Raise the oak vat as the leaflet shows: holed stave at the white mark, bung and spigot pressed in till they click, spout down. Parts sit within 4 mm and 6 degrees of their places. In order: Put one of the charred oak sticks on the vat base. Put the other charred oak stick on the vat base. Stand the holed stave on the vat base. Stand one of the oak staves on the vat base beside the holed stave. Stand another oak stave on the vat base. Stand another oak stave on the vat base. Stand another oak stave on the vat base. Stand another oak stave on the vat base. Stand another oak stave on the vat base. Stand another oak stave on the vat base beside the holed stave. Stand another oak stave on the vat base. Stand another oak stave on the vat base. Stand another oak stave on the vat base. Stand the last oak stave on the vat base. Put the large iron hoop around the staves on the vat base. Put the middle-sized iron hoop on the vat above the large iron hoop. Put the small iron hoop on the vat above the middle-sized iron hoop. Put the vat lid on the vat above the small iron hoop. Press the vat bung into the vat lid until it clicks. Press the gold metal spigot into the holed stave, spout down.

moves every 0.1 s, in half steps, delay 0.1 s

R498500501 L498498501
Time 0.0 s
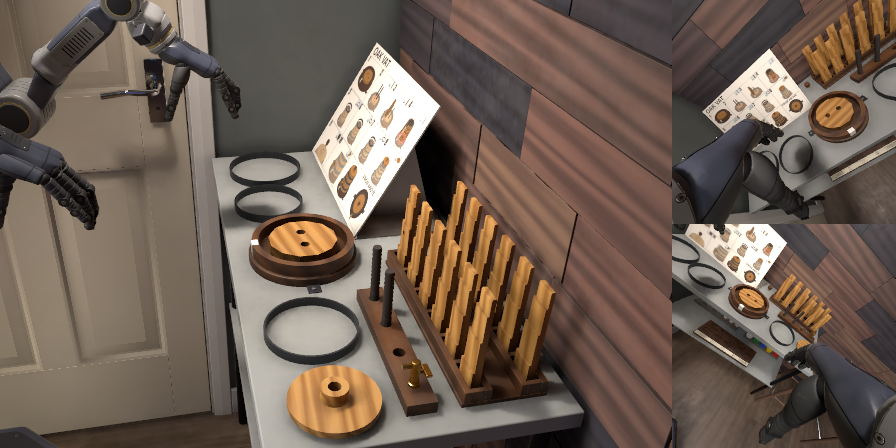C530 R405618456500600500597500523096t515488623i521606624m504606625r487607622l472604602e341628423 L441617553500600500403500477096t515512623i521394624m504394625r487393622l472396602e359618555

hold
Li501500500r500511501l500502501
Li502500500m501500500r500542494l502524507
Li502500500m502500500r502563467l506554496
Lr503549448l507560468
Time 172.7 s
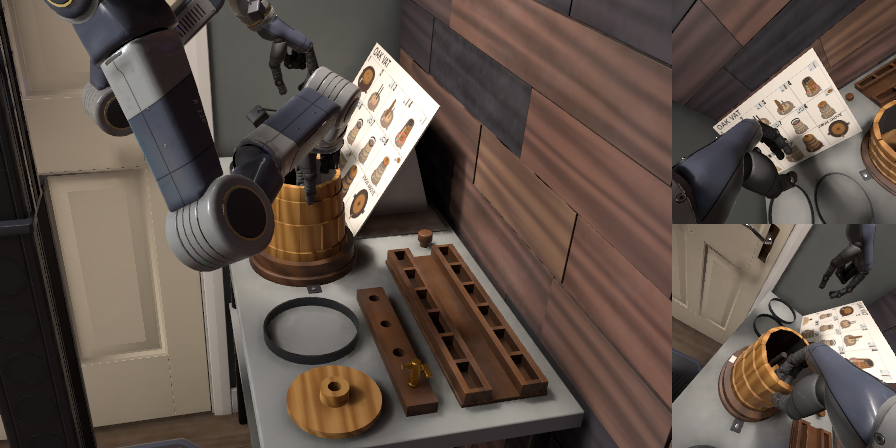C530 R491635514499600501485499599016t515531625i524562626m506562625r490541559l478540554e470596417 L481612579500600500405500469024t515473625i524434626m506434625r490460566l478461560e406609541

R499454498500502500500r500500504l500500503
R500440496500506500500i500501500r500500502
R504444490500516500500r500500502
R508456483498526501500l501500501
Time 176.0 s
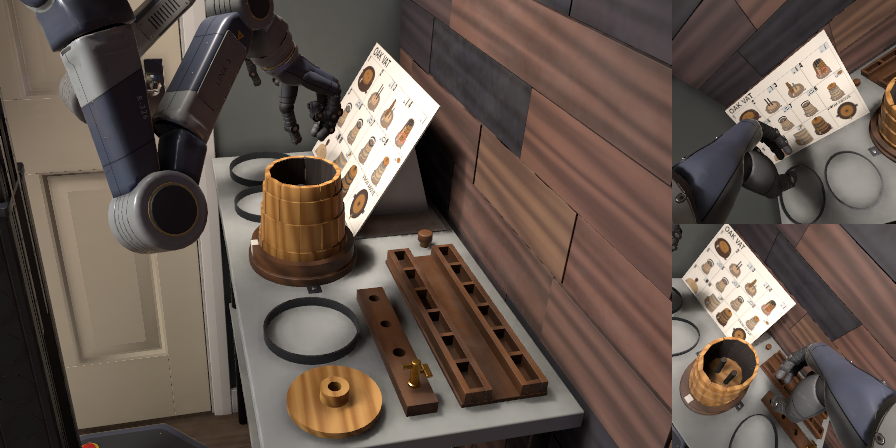C530 R488604506500600500584500555024t514528625i524566626m506566625r490541566l478539560e447600432 L465612593500600500405500469024t515473625i524434626m506434625r490460566l478461560e389609554

B482525499
B492512499
hold
hold
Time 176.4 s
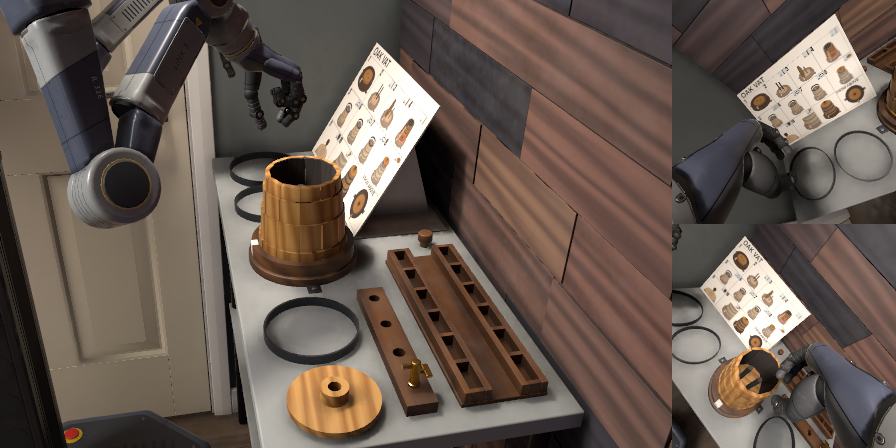C530 R477604516501600500584499554024t514528625i524566626m506566625r490541566l478539560e435600441 L453612602500600500405500469024t515473625i524434626m506434625r490460566l478461560e379609564

hold
hold
hold
hold
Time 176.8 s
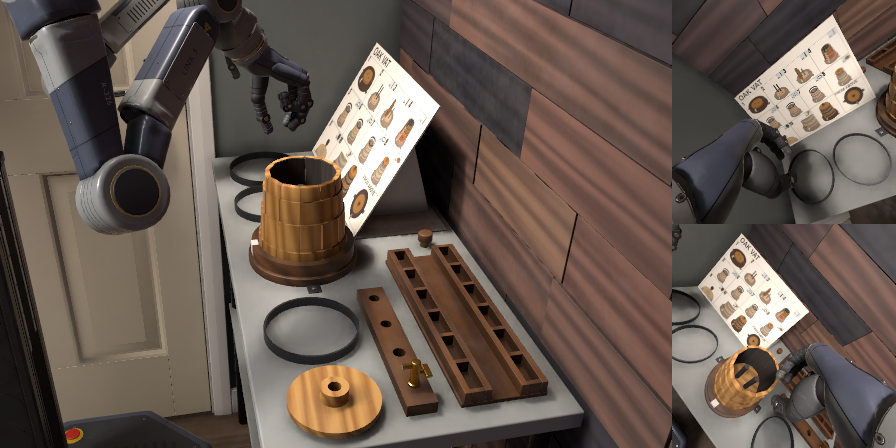C530 R479605514500600501584500554024t514528625i524566626m506566625r490541566l478539560e436600441 L456612601500600500405500469024t515473625i524434626m506434625r490460566l478461560e379609564

hold
hold
R501500497
hold
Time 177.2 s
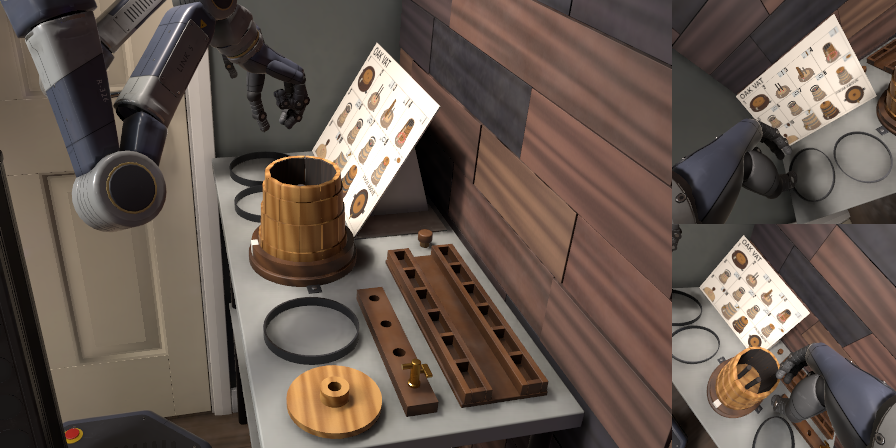C530 R478605515500600500584500554024t514528625i524566626m506566625r490541566l478539560e436600441 L455612602500600500405500469024t515473625i524434626m506434625r490460566l478461560e379609564

R497504499e500506500 L496504500e500506500
R496518500e500520500 L496518500e500520500
R496534500e500534500 L496534502e500534500
R497546499e493544499 L498548501e497540497
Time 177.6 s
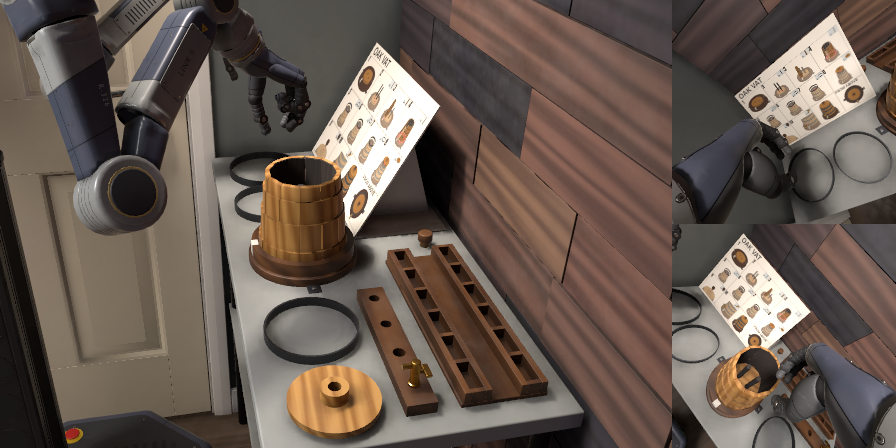C530 R478607515500600500584500554024t514528625i524566626m506566625r490541566l478539560e436602441 L455614601500600500405500469024t515473625i524434626m506434625r490460566l478461560e379611563

R500552500e489546500 L499552498e495540493
R500546500e494544500 L497546499e497540497
R497540499e498540501 L498540501e500540500
R496536500e502538499 L497536499e503540503
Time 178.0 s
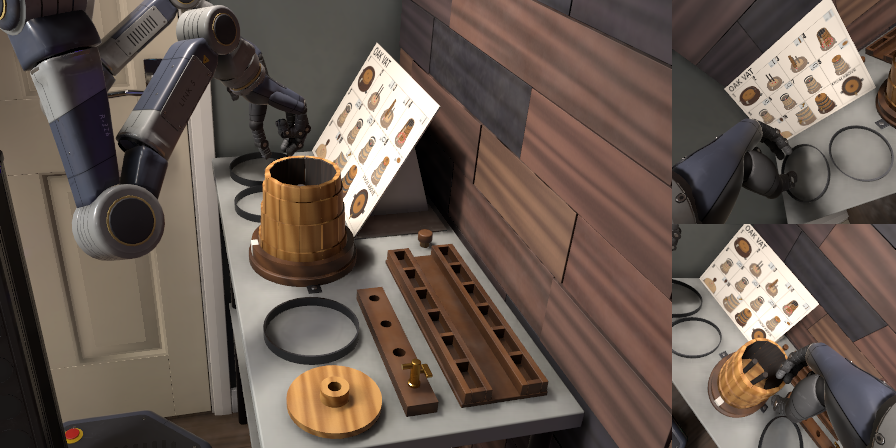C530 R479618515500600500584500554024t514528625i524566626m506566625r490541566l478539560e434612441 L455625601500600500405500469024t515473625i524434626m506434625r490460566l478461560e378620562

R496534500e506538500 L498532501e504542505
R497524499e517532499 L498522501e509540511
Re513514501
hold
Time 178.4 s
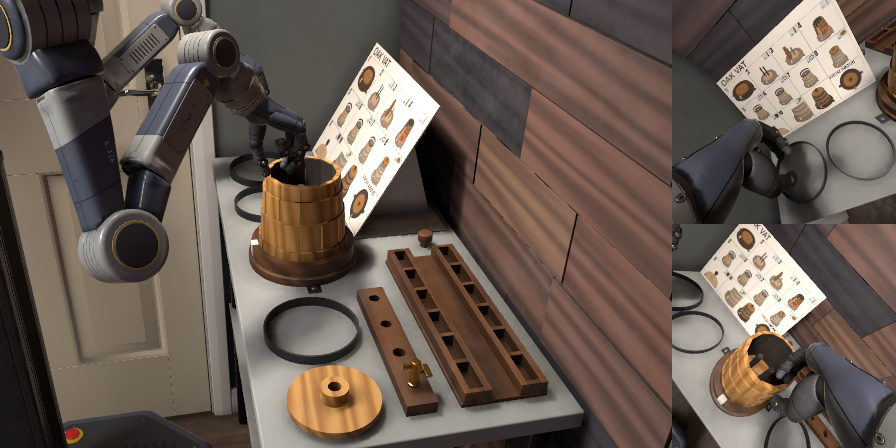C530 R478625515500600501584500554024t514528625i524566626m506566625r490541566l478539560e435620441 L455632601500600500405500469024t515473625i524434626m506434625r490460566l478461560e379629563

R498498501
hold
hold
Li500499500
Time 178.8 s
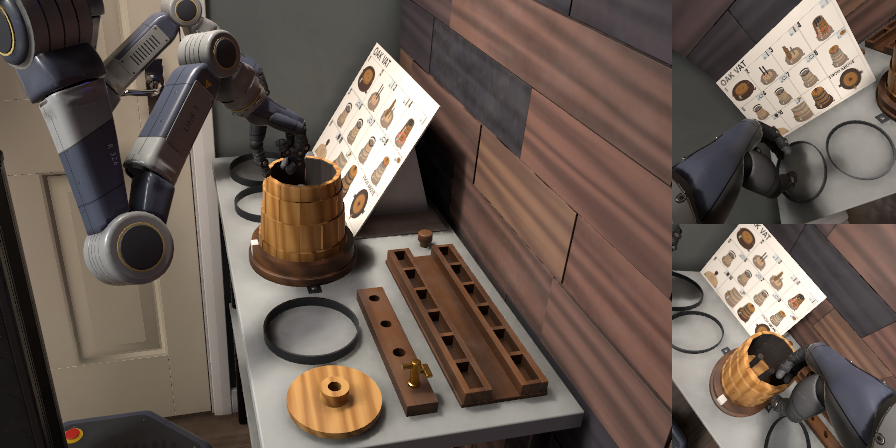C530 R478625515500600500584500554024t514528625i524566626m506566625r490541566l478539560e436620441 L455632601500600500405500469024t515473625i524434626m506434625r490460566l478461560e379629564

L499500498t500506501i500492502m499505497
Lt500519502i497478502m499518482
Lt500531500i495469499m499522465
Lt500531497i495471496m499514461
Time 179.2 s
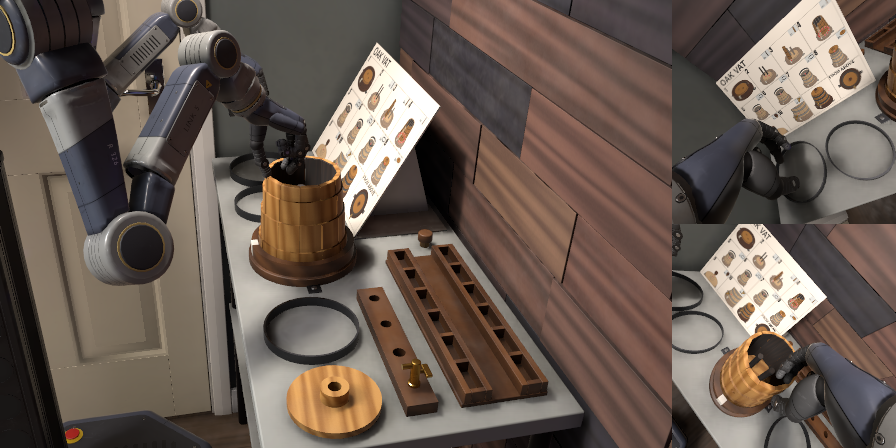C530 R478625515500600500584500554024t514528625i524566626m506566625r490541566l478539560e436620441 L455632601500600500405500469038t515485627i522418628m506448613r490460566l478461560e379629564

Lt500521496i496482496m500504474
Li496493498m501500486
Lm501500492
hold
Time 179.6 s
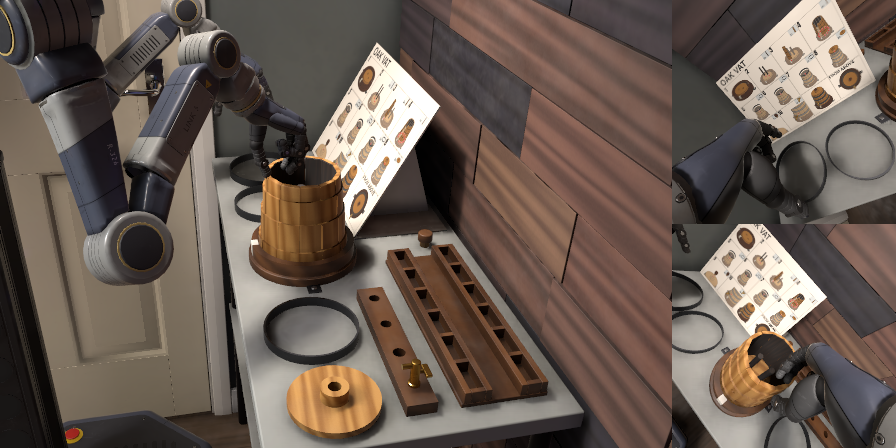C530 R478625515500600500584500554024t514528625i524566626m506566625r490541566l478539560e436620441 L455632601500600500405500469071t515511623i516394624m506456577r490460566l478461560e379629564

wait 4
Rt501498500i500502500m500499500
Rt500490501i499512502m499491494
Rt500477502i497526502m499481478
Rt500468500i493532499m499480462
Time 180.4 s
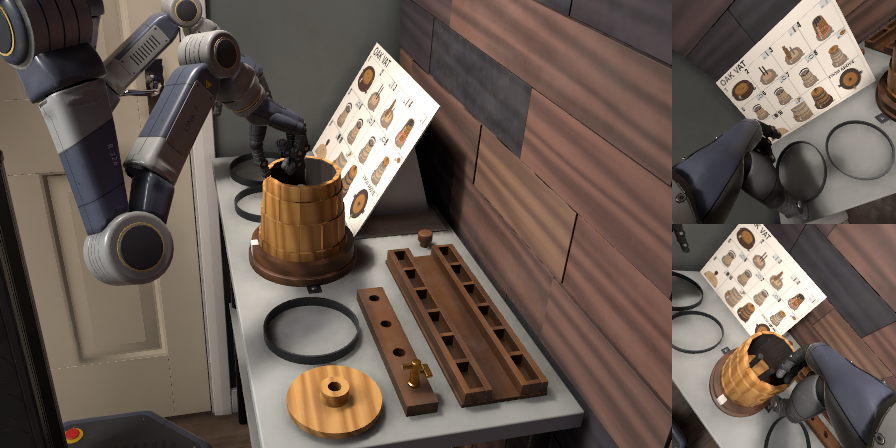C530 R478625515500600500584500554027t515525625i523570626m506563624r490541566l478539560e436620441 L455632601500600500405500469072t515512623i515395624m506456574r490460566l478461560e379629564

Rt501471497i494526496m499489460
Ri495514496m500497475
Ri498505498m501499492
Ri498501499m501499496
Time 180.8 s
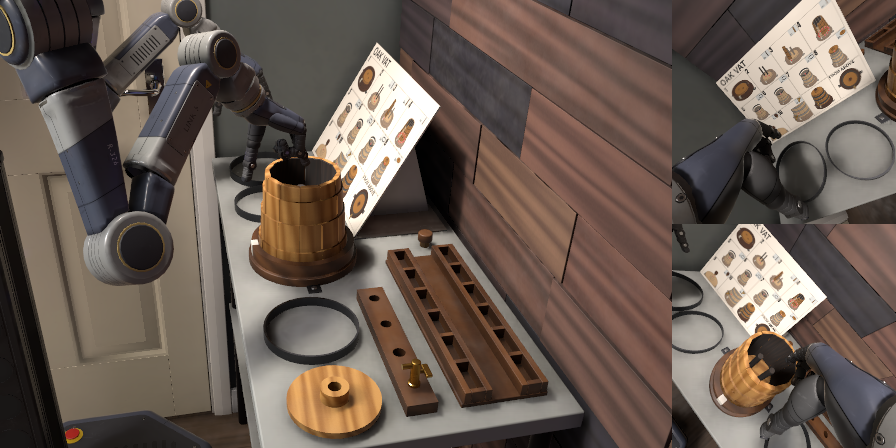C530 R478625515500600500584500554069t515490624i517604624m505544578r490541566l478539560e436620441 L455632601500600500405500469072t515512623i515395624m506456574r490460566l478461560e379629564

hold
Ri499501500
hold
hold
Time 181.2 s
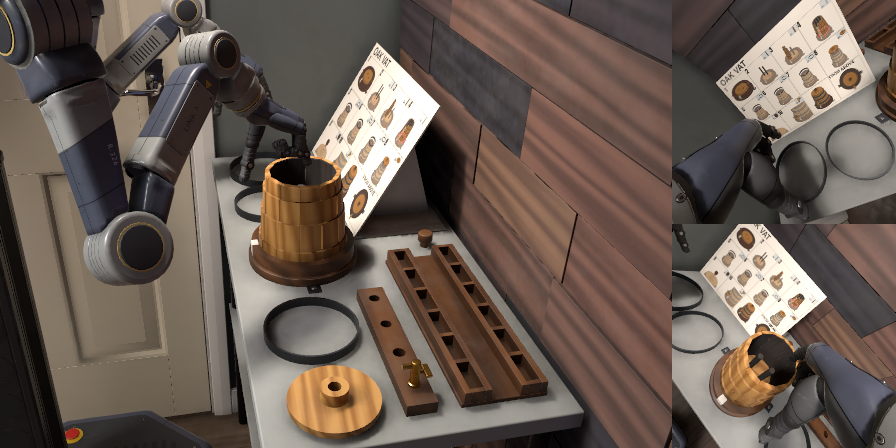C530 R478625515500600500584500554071t515488623i515606623m506543574r490541566l478539560e436620441 L455632601500600500405500469072t515512623i515395624m506456574r490460566l478461560e379629564

hold
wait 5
L501496491500490500500t500489502i500508502
L505494481500480500500i500511502
L509492470500474500500t500491501i500507501
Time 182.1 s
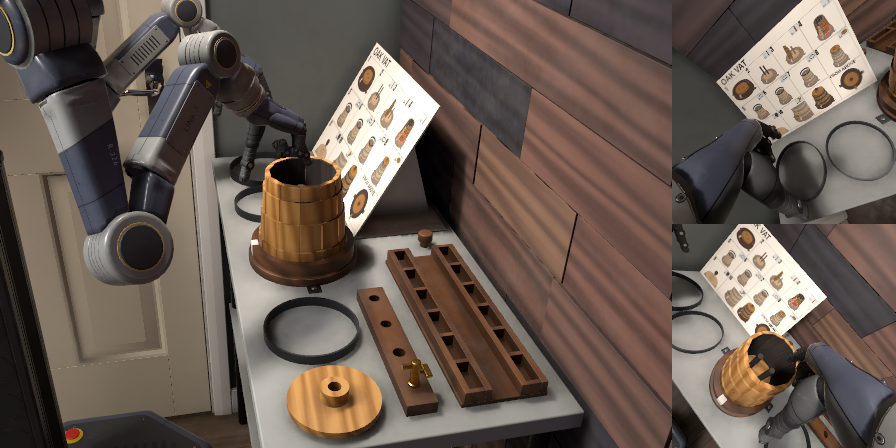C530 R478625515500600500584500554072t515488623i515606624m506543574r490541566l478539560e436620441 L455632601500600500406500466068t515510623i515397625m506456574r490460566l478461560e379629564

L509490466500468500500t500498500i500501500
L510488463500466500500t500494501i500505501m500500499r500500499l501500499
L510488463500466500500t500499500i500502500m500500501r501500500l501500500
L511490465500464500500t500494501i500505501m500500499r500500499
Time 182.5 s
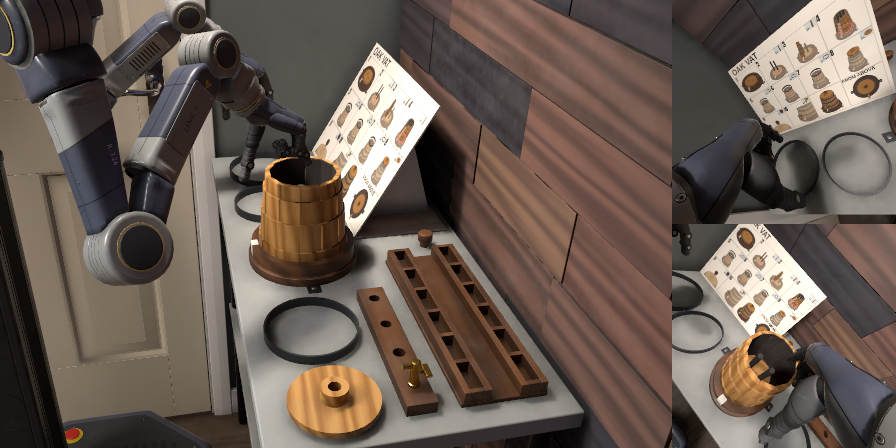C530 R478625515500600500584500554072t515488623i515606624m506543574r490541566l478539560e436620441 L458630593500600500416500445055t515500625i515405626m506456574r490460566l479461559e378629566

L511494465498464501500t500489501i500510501m500500497r500500497l500500498
L511500465498466501500t500502499i500497499m500500501r499500500l500500501
L511506465500466500500t500499500i500501500m500500501l500499500
L510520463499466498500t500508499i500493499m500500502r500500502l500500501
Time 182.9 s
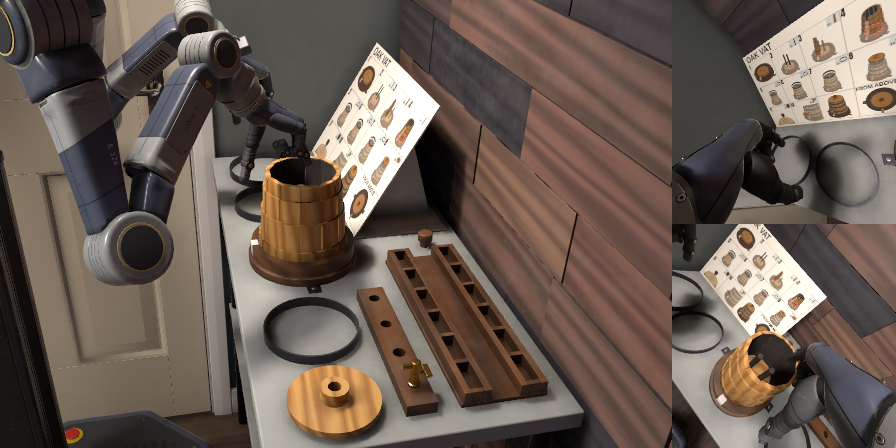C530 R478625515500600500584500554072t515488623i515606624m506543574r490541566l478539560e436620441 L460629586500600500434500425043t515493625i515412627m506456572r490460564l479461558e385630572

L509536466499468498500i500497499
L505556476498478501500
L503574488498488501500
L500582496500494500500
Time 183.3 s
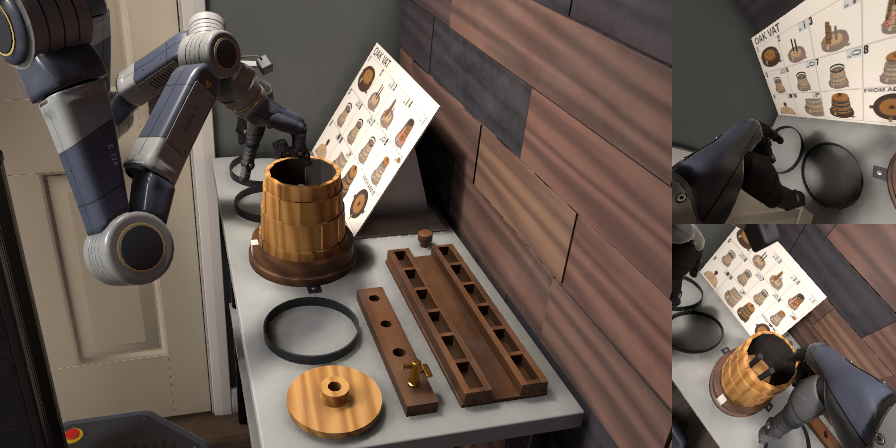C530 R478625515500600500584500554072t515488623i515606624m506543574r490541566l478539560e436620441 L463637579500600500452500412054t515500625i515406625m506456574r490460566l479461559e388630573

L497582499
L496578500
L498572501
L498552501
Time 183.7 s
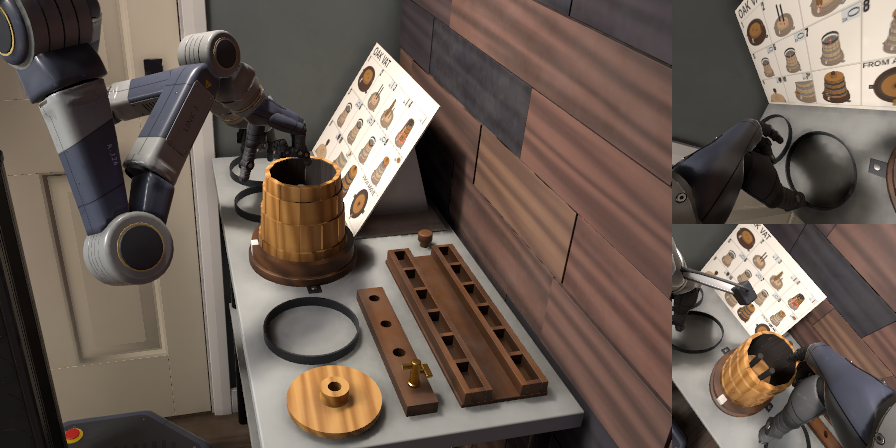C530 R478625515500600500584500554072t515488623i515606624m506543574r490541566l478539560e436620441 L463655578500600500455500411054t515501625i515406625m506456574r490460566l479461559e378629569

L497532499
L497514499
hold
hold
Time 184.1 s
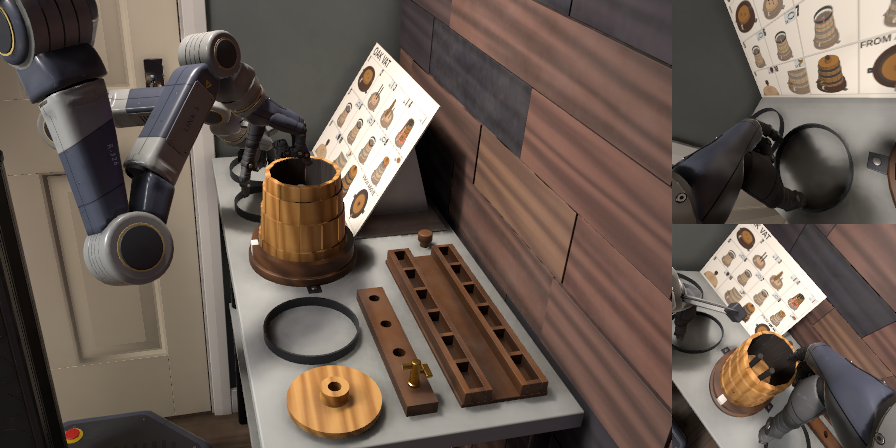C530 R478625515500600500584500554072t515488623i515606624m506543574r490541566l478539560e436620441 L463664578500600500455500411054t515501625i515406625m506456574r490460566l479461559e374629568

hold
L498510501
L498524501
L500538500
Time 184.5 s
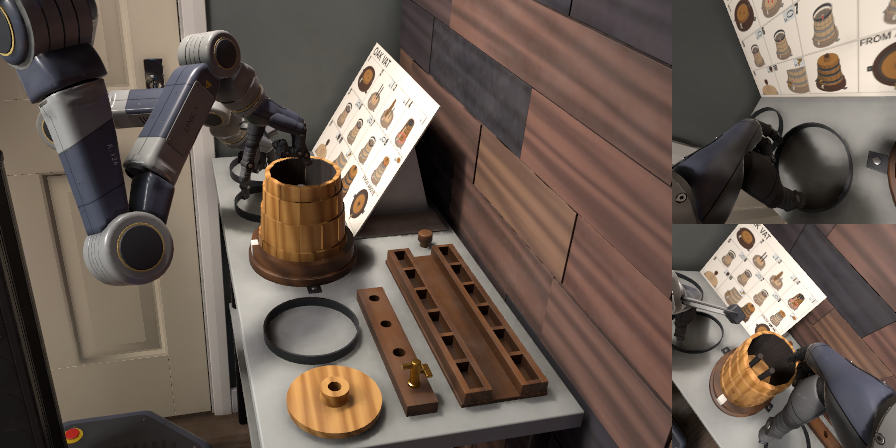C530 R478625515500600500584500554072t515488623i515606624m506543574r490541566l478539560e436620441 L463665578500600500455500411054t515501625i515406625m506456574r490460566l479461559e374629567

L497542499
L488528492
L477512482
L466504471
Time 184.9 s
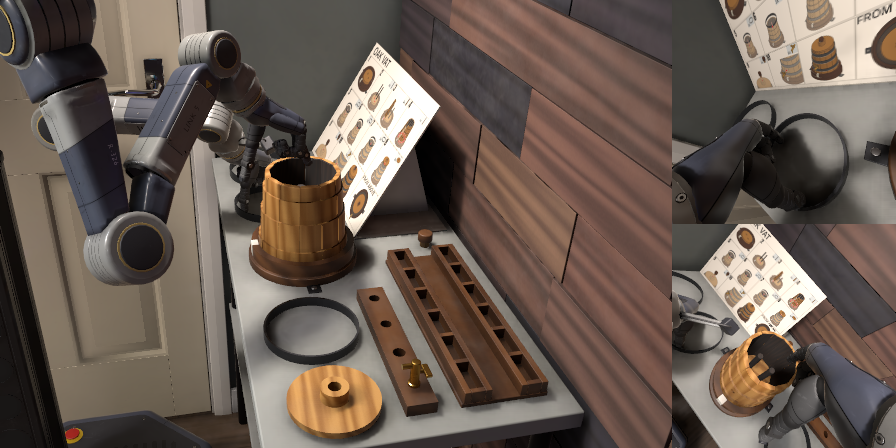C530 R478625515500600500584500554072t515488623i515606624m506543574r490541566l478539560e436620441 L462673577500600500455500411054t515500625i515406625m506456574r490460566l479461559e372629566

L457500464e465490484
L454498463e463488483
L457500464
L465500469
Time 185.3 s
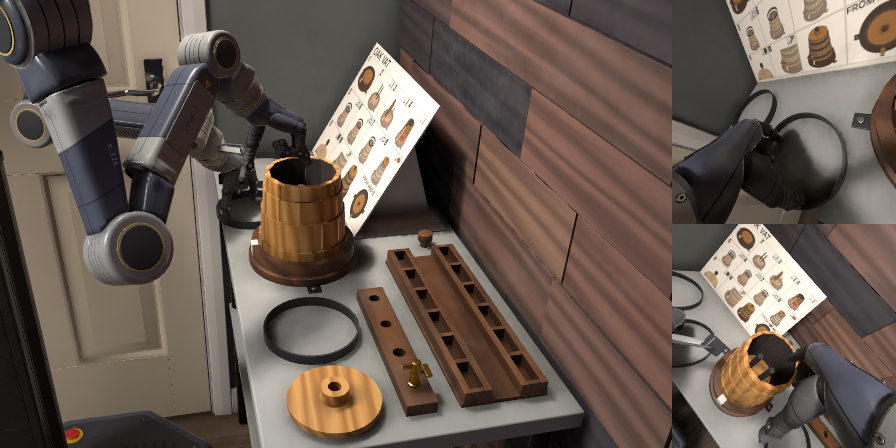C530 R478625515500600500584500554072t515488623i515606624m506543574r490541566l478539560e436620441 L453673569500600500455500411054t515500625i515406625m506456574r490460566l479461559e364626564

L474498480t500502499
L488488492
L498476501t500506499i500496500
L504466509t500512499i500490499
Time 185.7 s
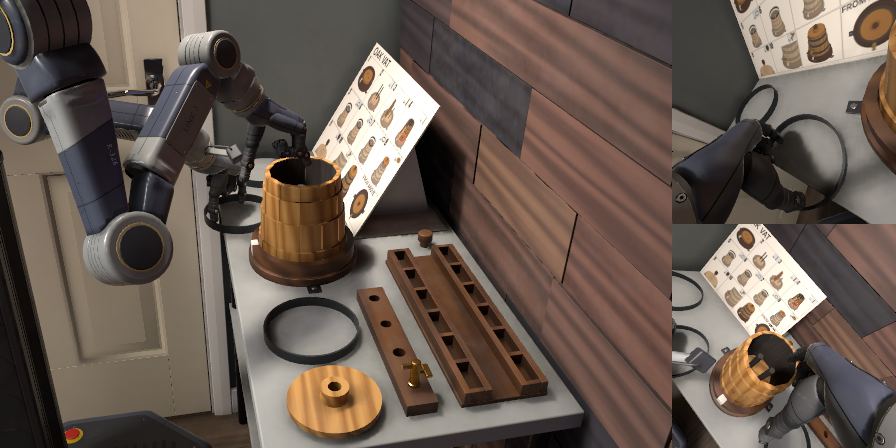C530 R478625515500600500584500554072t515488623i515606624m506543574r490541566l478539560e436620441 L449671566500600500455500411055t515501624i515406625m506456574r490460566l479461559e360625563

L511462521t500509500
L519474544t500504500
L525490565
L531498583
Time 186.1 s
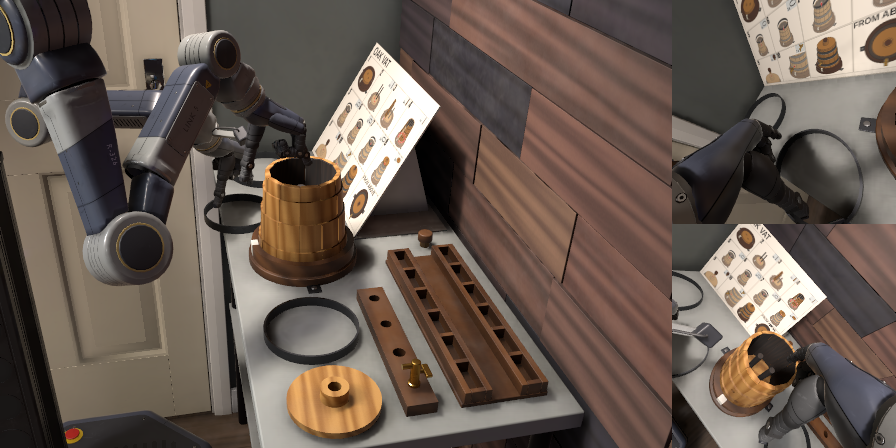C530 R478625515500600501584500554072t515488623i515606624m506543574r490541566l478539560e436620441 L452665573500600500455500411070t515511623i515396624m506456574r490460566l479461559e362626563

L535498592
L536498595
L536498595
L533500594
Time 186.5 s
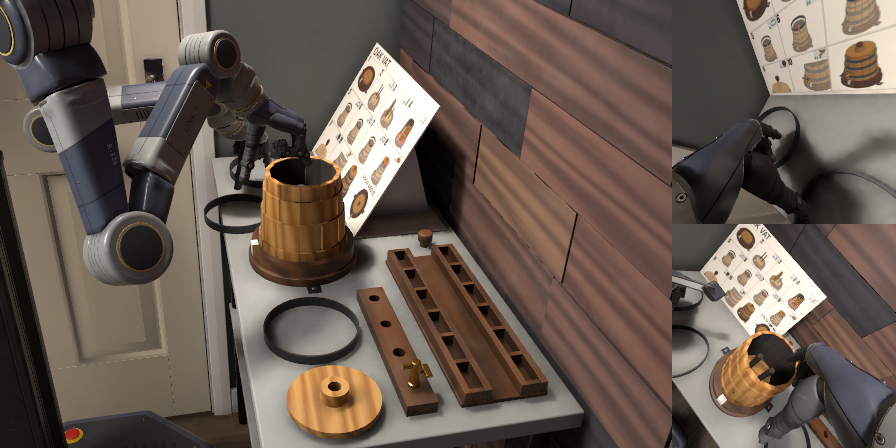C530 R478625515500600500584500554072t515488623i515606624m506543574r490541566l478539560e436620441 L460665593500600500455499411070t515511623i515396624m506456574r490460566l479461559e369628563

L532500591
L528502575
L522508556
L512524534
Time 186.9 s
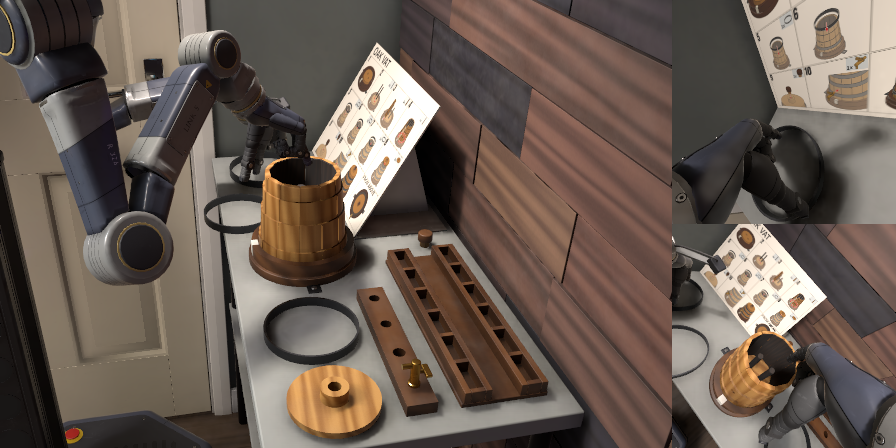C530 R478625515500600500584500554072t515488623i515606624m506543574r490541566l478539560e436620441 L467666611500600499455499411070t515511623i515396624m506456574r490460566l479461559e379630567

Rt500503501i500496501 L504536514
R498498510500498500500t500504501 L506532500
R498498525503496501500t500502501 L511520491
R501500549504492505500t500501500 L517508478
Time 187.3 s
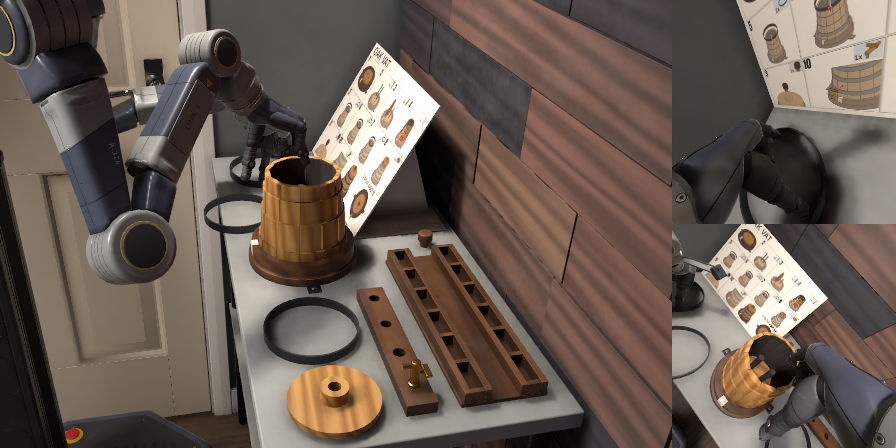C530 R478625517500600501583500555066t516491624i515602625m506543574r490541566l478539560e437620442 L469672614500600500455500411070t515511623i515396624m506456574r490460566l479461559e382630568

R504500570505488507500t499500500 L515500470
R504498587507484506500 L511498469
R505498598508482508500e565472546 L506498474
R504498601508482508500e563470551 L500490485
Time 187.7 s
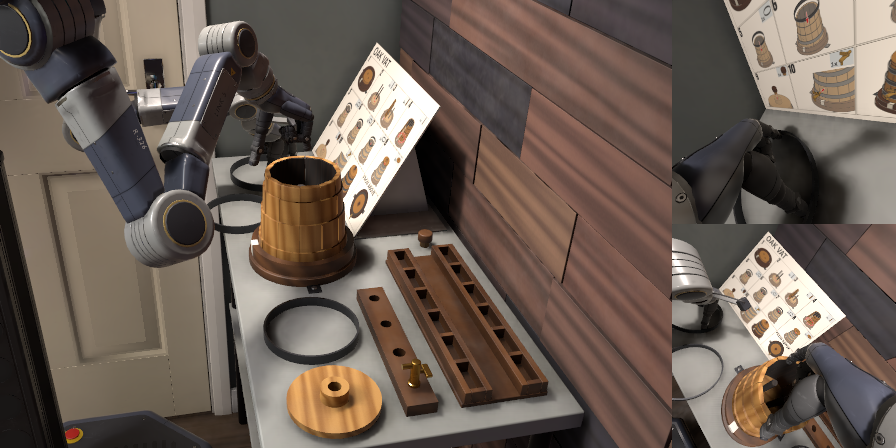C530 R479625534494600504577502563066t515491624i515602625m506543574r490541566l478539560e448617449 L473673608500600500455500411069t515510624i515396624m506456574r490460566l479461559e383630569

R504498601509482507500e554472555 L492480497t501499501i500502501
R504498601509482507500e544472557 L483466505499500498500
R504498601509484507500e539470562 L474458511498500494500
R504498601509484507500e533468562 L458470520493500490500
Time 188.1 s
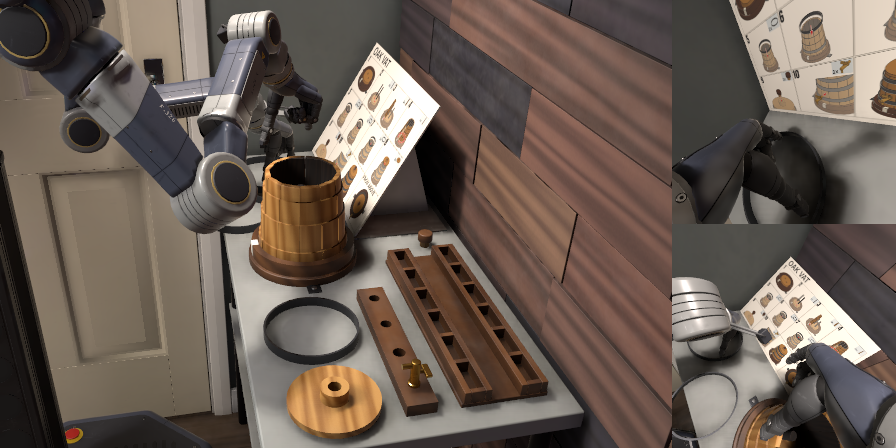C530 R480625556487599508568503574066t515491624i515602625m506543574r490541566l478539560e461610461 L471667608501600500455500411067t515509624i515399625m506456574r490460566l479461559e382630569

R505498600509482507500 L443486529491500484500
R505498600509482507500 L432492533489500479500
R505500600509482507500 L426494536489500479500
R506504597509484507500 L428496535491498478500
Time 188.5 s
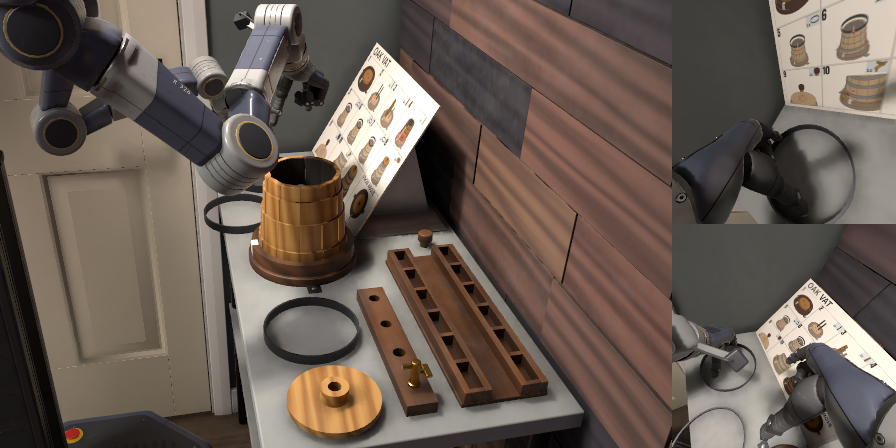C530 R481624579480597511557502582066t515491624i515602625m506543574r490541566l478539560e467602477 L458664614514599492455499411066t516509624i515399625m506456574r490460566l479461559e372628559

R507514595509484507500 L437496531491498480500
R505536578507486506500 L453496522494500485500
R503558558505490502500 L471498514496500491500
R502574532504496500500 L486498504
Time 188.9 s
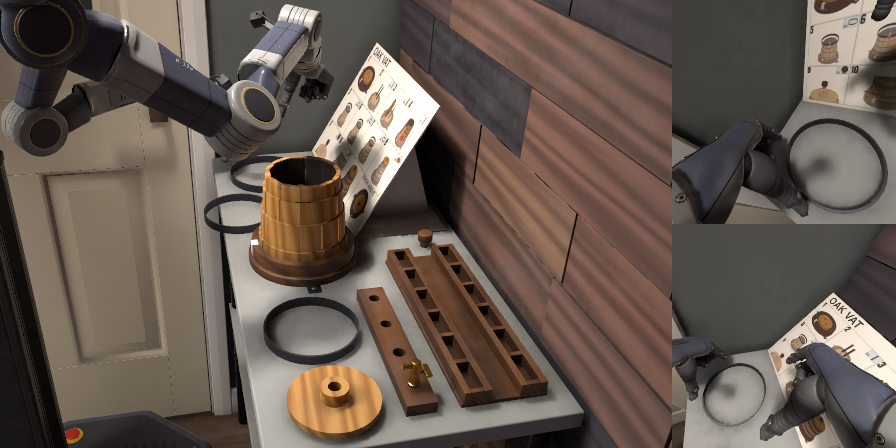C530 R482630599473595513547502589066t515491624i515602625m506543574r490541566l478539560e467596493 L447664620527595486455500411066t516509624i515399625m506456574r490460566l479461559e365624550

R500582511e482518510
R498586501502500499500e484520503 L498498496
R497588497
R497582497
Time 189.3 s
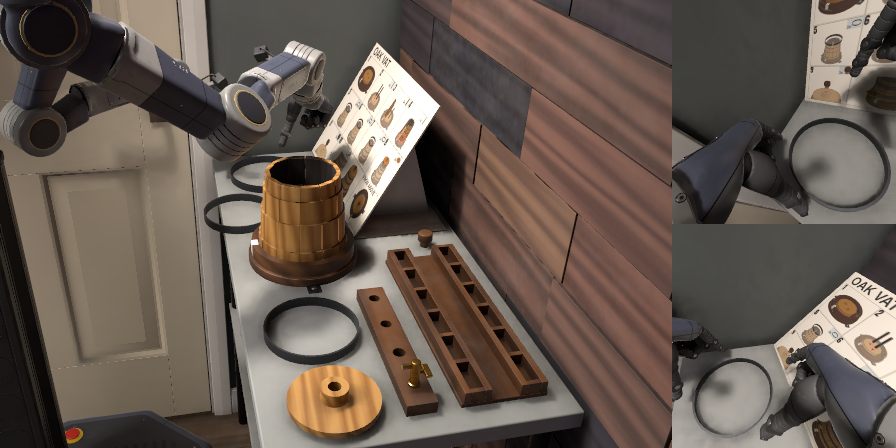C530 R481648603472595513545501589066t515491624i515602625m506543574r490541566l478539560e463599497 L446663620528595486455500411066t516509624i515399625m506456574r490460566l479461559e365624549

R497574497
R497552499
R499532498
R500514496
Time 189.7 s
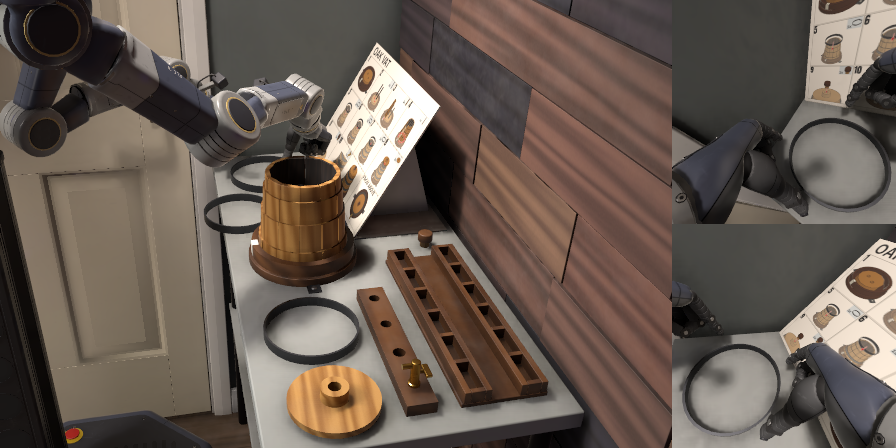C530 R481662603472595513545501589066t515491624i515602625m506543574r490541566l478539560e458602499 L446663620528595486455500411066t516509624i515399625m506456574r490460566l479461559e365624549

hold
hold
R497498499
R497500499 L499500498
R497506499 L499508498
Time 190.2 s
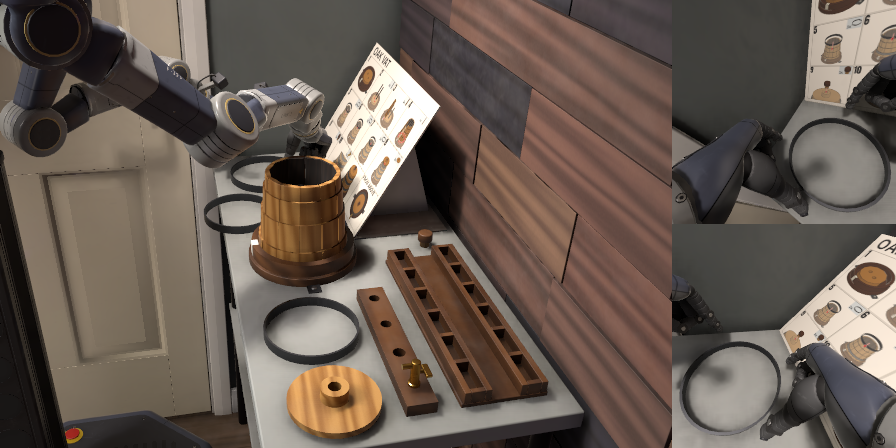C530 R481664603472595514545500589066t515491624i515602625m506543574r490541566l478539560e458603499 L446663620528595486455500411066t516509624i515399625m506456574r490460566l479461559e365624549

R497516499502500499500 L501518497
R495526498 L502528495
R497534497 L504534494
R497532499 L504532494
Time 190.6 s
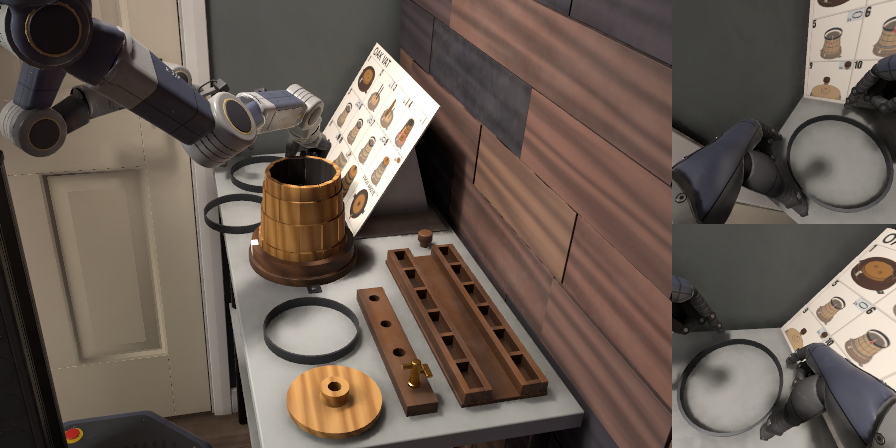C530 R481667603473595514545500589066t515491624i515602625m506543574r490541566l478539560e456603500 L447667620528595486455500411066t516509624i515399625m506456574r490460566l479461559e365624549

R495524498 L502524495502502499500
R492512501 L504514494
R488504503t500504501i500493501 L508506492500500500500t500496501i500503500
R488498503t500505501i500492501 L510498493t500495501
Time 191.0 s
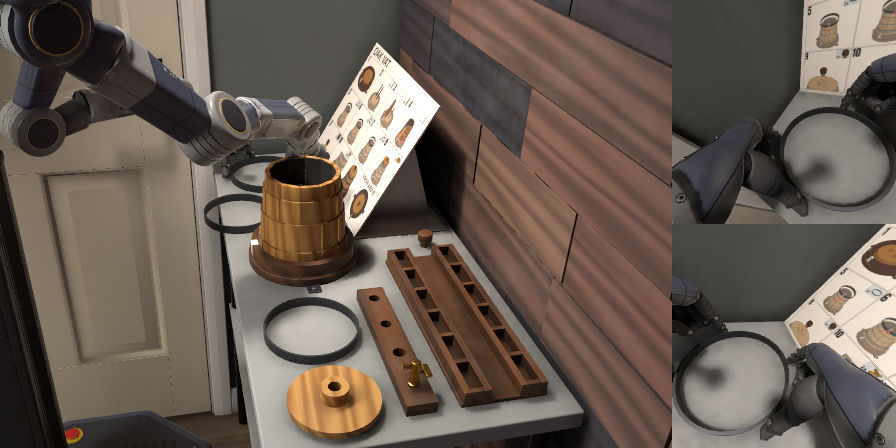C530 R480673603472595514545500589066t515491624i515602625m506543574r490541566l478539560e454604503 L448673619527595486454500411066t516509624i515399625m506456574r490460566l479461559e364624549

R488498503t500501501i500497501 L508498492t500498501i500499500
R490498502t502506502i501494502m500500499r500500499l501501499 Lt502494502i501501500m500500499r500500499
R491496499t504511503i503490503m500500497r500500497l501500497 L506496493t504490503i502505502m500500497r500500497l501500497
R491486499m500500497l501500497 L504486494t504492502i502507502
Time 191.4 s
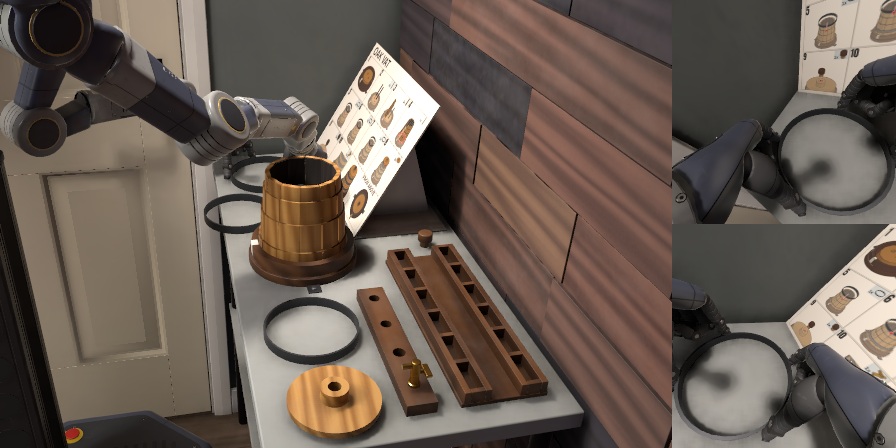C530 R479673604473595514546500589065t512491624i513600625m506543574r490541565l479539559e454604503 L449673619527595486455500411064t513507624i513401625m506456574r490460566l479461559e365624549

R492472501m500500497r500500497l501500497 L504472494m500500497r500500497
R492450501t504508502i502490502m500500497r500500497l501500497 L506450493t505493502m500500497r500500497l501500497
R490432498e524492479 L507432491
R493420488t505509502m500500497r500500497l500500498e529490470 L507420482m500500497r500500497l500500498
